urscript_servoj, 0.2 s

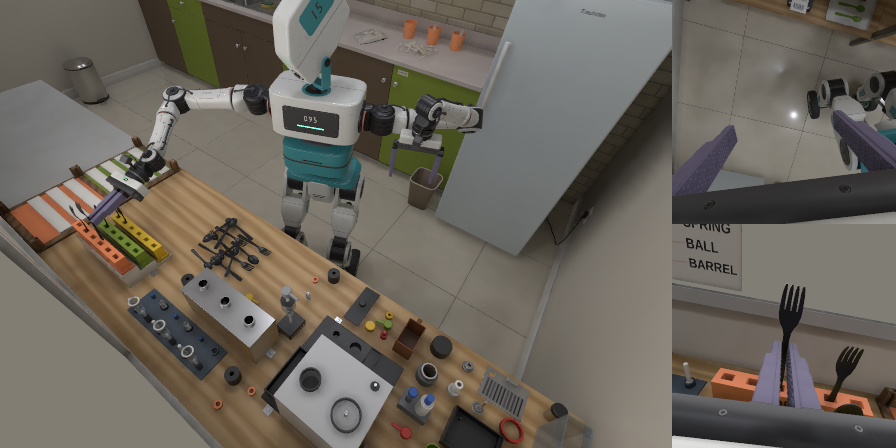R joints 66 82 -79 97 4 -31 89, 638 -556 220, 93 -27 -25, -28 -96 0, 8. L joints 86 105 -47 138 123 -114 41, 200 379 264, 0 0 -100, 0 -100 0, 128. Torso joints 327. Base. Camera 1148 314 1016, -65 -13 -75, -24 97 4
servoj([1.1515, 1.4244, -1.3703, 1.6922, 0.0672, -0.5413, 1.5493]) # right
rq_move(239) # right
servoj([1.5051, 1.8293, -0.8126, 2.4171, 2.1391, -1.9935, 0.7219]) # left
rq_move(0) # left
set_torso([0.327])
set_base([0.000, 0.000, 0.0000])

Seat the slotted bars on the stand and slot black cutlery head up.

servoj([1.2019, 1.3965, -1.4339, 1.6429, 0.0356, -0.5260, 1.5855]) # right
rq_move(255) # right
servoj([1.5046, 1.8299, -0.8129, 2.4180, 2.1388, -1.9932, 0.7218]) # left
set_base([0.000, 0.000, 0.0004])
